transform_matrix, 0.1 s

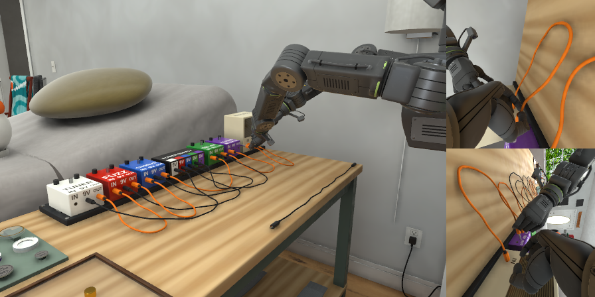R 681 -124 859, 64 0 -77, -1 100 0, 7, tips 15 25 90, 15 53 92, 5 37 62, -8 34 56, -18 32 50. L 662 -23 814, 64 0 -77, 0 100 0, 0, tips 15 -31 91, 16 -46 92, 5 -36 56, -8 -34 50, -18 -34 46. Base. Camera -18 1044 1135, 59 -77 -25, -79 -61 -1
right matrix: -0.766 -0.006 0.643 0.681 -0.006 1.000 0.003 -0.124 -0.643 -0.002 -0.766 0.859; gripper: 0.007; thumb: 0.015 0.025 0.090; index: 0.015 0.053 0.092; middle: 0.005 0.037 0.062; ring: -0.008 0.034 0.056; little: -0.018 0.032 0.050
left matrix: -0.766 -0.003 0.642 0.662 -0.001 1.000 0.004 -0.023 -0.642 0.002 -0.766 0.814; gripper: 0.000; thumb: 0.015 -0.031 0.091; index: 0.016 -0.046 0.092; middle: 0.005 -0.036 0.056; ring: -0.008 -0.034 0.050; little: -0.018 -0.034 0.046
base: 0.000 0.000 0.000

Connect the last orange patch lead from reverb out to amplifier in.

right matrix: -0.767 -0.006 0.642 0.681 -0.005 1.000 0.003 -0.132 -0.642 -0.001 -0.767 0.860; thumb: 0.015 0.026 0.090; index: 0.015 0.053 0.091; ring: -0.008 0.033 0.056; little: -0.017 0.033 0.049
left matrix: -0.765 -0.004 0.644 0.662 -0.002 1.000 0.003 -0.024 -0.644 0.001 -0.765 0.804; thumb: 0.015 -0.034 0.089; index: 0.016 -0.043 0.090; middle: 0.005 -0.037 0.056; ring: -0.008 -0.035 0.050; little: -0.017 -0.034 0.046
